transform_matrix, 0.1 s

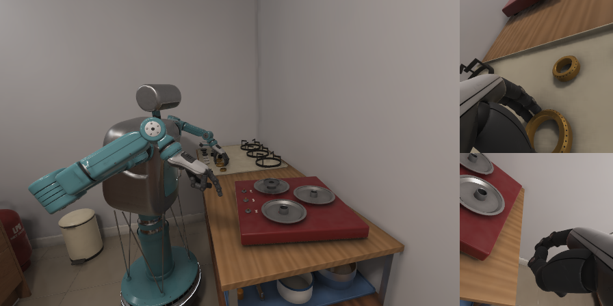R 403 -440 232, 0 0 -100, 99 -17 0, 0, tips 32 78 95, 29 110 121, 5 40 64. L 351 427 21, 0 0 -100, -91 41 0, 63, tips 15 -7 125, 21 -85 125, 4 -85 125. Base. Camera 557 -1001 529, -9 95 -29, 100 8 -5
right matrix: 0.165 0.986 0.003 0.403 0.986 -0.165 -0.001 -0.440 -0.001 0.003 -1.000 0.232; gripper: 0.000; thumb: 0.032 0.078 0.095; index: 0.029 0.110 0.121; middle: 0.005 0.040 0.064
left matrix: -0.415 -0.910 -0.003 0.351 -0.910 0.415 -0.002 0.427 0.003 0.001 -1.000 0.021; gripper: 0.063; thumb: 0.015 -0.007 0.125; index: 0.021 -0.085 0.125; middle: 0.004 -0.085 0.125
base: 0.000 0.000 0.000

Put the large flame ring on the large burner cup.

left matrix: -0.414 -0.910 -0.002 0.351 -0.910 0.414 -0.002 0.427 0.003 0.001 -1.000 0.025; gripper: 0.047; thumb: 0.016 -0.022 0.124; index: 0.020 -0.077 0.125; middle: 0.004 -0.080 0.124
